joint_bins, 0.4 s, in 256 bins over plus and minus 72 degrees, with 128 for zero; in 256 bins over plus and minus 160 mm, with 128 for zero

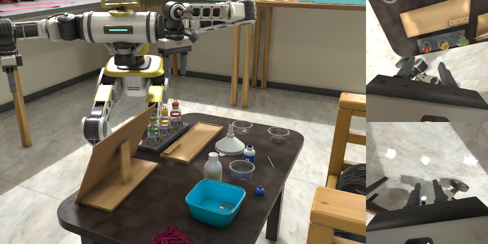R joints 76 77 -65 118 -88 102 -79, 361 -339 173, 0 -1 -100, -86 -51 0, 30. L joints 124 66 -106 128 110 -93 -78, 325 243 223, 0 -1 -100, 66 -75 1, 60. Torso joints 32. Base. Camera 1608 360 586, -92 -7 -39, -7 100 -1

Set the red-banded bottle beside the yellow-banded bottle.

128 128 128 128 128 128 128 70 129 128 129 127 129 127 128 140 128 128 128 128
